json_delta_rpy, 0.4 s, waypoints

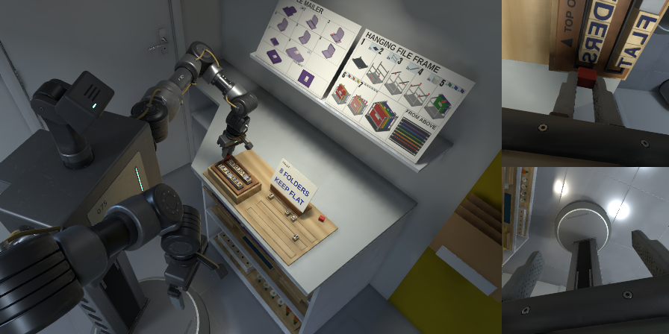R 370 -110 433, 0 0 -100, 0 -100 0, 110. L 171 593 113, -24 0 -97, -53 -84 13, 21. Camera 597 -426 1223, -20 65 -73, 94 33 3

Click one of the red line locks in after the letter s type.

{"right": {"position": {"x": 0.5, "y": 0.0, "z": -0.2}}, "left": {"position": {"x": 4.5, "y": -3.6, "z": -15.4}, "rotation": {"roll": 0.0, "pitch": 0.1, "yaw": 0.0}, "grip": 0.10}}
